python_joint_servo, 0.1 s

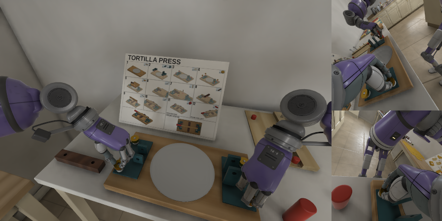R joints 116 47 -96 102 125 -85 -94, 393 -139 73, 0 -1 -100, -82 57 0, 10, tips 15 34 124, 24 58 124, 7 59 124, -10 40 66. L joints 123 77 -105 118 115 -55 -53, 397 222 72, 1 0 -100, -13 99 0, 11, tips 16 -33 124, 24 -60 126, 6 -59 124, -10 -40 66. Torso joints 411. Base. Camera 176 22 447, 78 20 -59, 25 -97 0
right.servo_j([2.030, 0.824, -1.682, 1.781, 2.176, -1.483, -1.648])
right.gripper.move(0.010)
right.move_thumb(0.015, 0.034, 0.124)
right.move_index(0.024, 0.058, 0.124)
right.move_middle(0.007, 0.059, 0.124)
right.move_ring(-0.010, 0.040, 0.066)
left.servo_j([2.147, 1.350, -1.829, 2.060, 2.011, -0.965, -0.929])
left.gripper.move(0.011)
left.move_thumb(0.016, -0.033, 0.124)
left.move_index(0.024, -0.060, 0.126)
left.move_middle(0.006, -0.059, 0.124)
left.move_ring(-0.010, -0.040, 0.066)
torso.move(0.411)
base.move(0.000, 0.000, 0.000)

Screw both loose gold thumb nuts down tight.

right.servo_j([2.039, 0.964, -1.703, 1.896, 2.143, -1.230, -1.331])
right.gripper.move(0.013)
right.move_index(0.024, 0.061, 0.126)
right.move_middle(0.007, 0.060, 0.125)
left.servo_j([2.103, 1.183, -1.793, 1.868, 2.182, -1.252, -1.435])
left.gripper.move(0.012)
left.move_thumb(0.014, -0.033, 0.125)
left.move_index(0.023, -0.060, 0.126)
left.move_middle(0.007, -0.060, 0.126)
